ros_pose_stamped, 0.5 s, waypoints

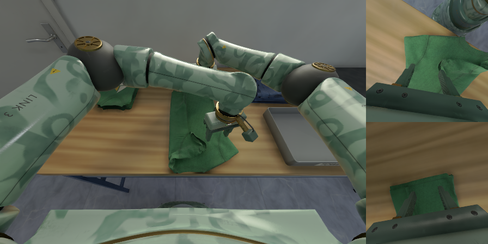R 657 -77 71, 25 6 -97, 0 -100 -6, 55. L 376 -124 76, -1 -1 -100, -26 97 -1, 60. Base. Head 0 55. Camera 158 1 473, 57 0 -82, 0 -100 0
right_pose: {position: {x: 0.6566, y: -0.0774, z: 0.0709}, orientation: {x: -0.991, y: 0.002, z: -0.128, w: 0.031}}
right_gripper: {position: 0.0554}
left_pose: {position: {x: 0.3756, y: -0.1239, z: 0.0757}, orientation: {x: 0.131, y: -0.991, z: 0.005, w: 0.004}}
left_gripper: {position: 0.0604}
base: {forward: 0.0000, left: 0.0000, turn_left: 0.000}
head: {pan: 0.000, tilt: 0.961}

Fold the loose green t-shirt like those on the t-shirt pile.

right_pose: {position: {x: 0.6570, y: -0.0785, z: 0.0707}, orientation: {x: -0.991, y: 0.002, z: -0.128, w: 0.032}}
left_pose: {position: {x: 0.3759, y: -0.1249, z: 0.0753}, orientation: {x: 0.131, y: -0.991, z: 0.003, w: 0.004}}
base: {forward: 0.0003, left: -0.0608, turn_left: -0.001}
